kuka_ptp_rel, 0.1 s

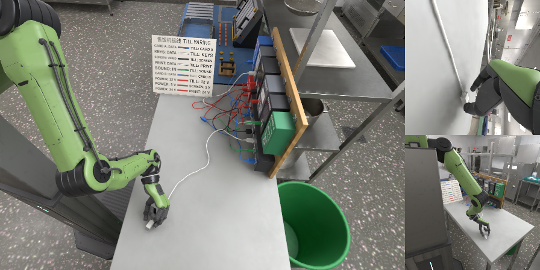R joints -42 28 88 -101 93, -92 -418 844, -77 17 -61, -22 -97 1, 17, tips 15 24 125, 15 69 125, 6 44 74, -10 40 66. Torso joints 890. Base. Camera -240 -636 1628, 59 16 -79, 29 -96 2

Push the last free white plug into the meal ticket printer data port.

PTP_REL {A1 0.34, A2 -0.15, A3 -0.87, A4 0.66, A5 -0.03}
GRIP(12.4)
SET_thumb({thumb_x -0.1, thumb_y 6.2, thumb_z 0.0})
SET_index({index_x -0.4, index_y -4.3, index_z 0.0})
